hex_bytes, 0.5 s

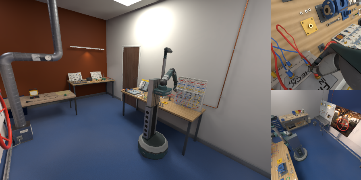R 888 650 2212, 67 73 -12, -55 60 58, 0, tips 19 38 125, 16 55 126, 7 45 63. Base. Camera 1711, 2 28 96, 100 -5 0

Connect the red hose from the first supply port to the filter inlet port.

7CE7E7803800800800FFF800800800800800800800800800800800800
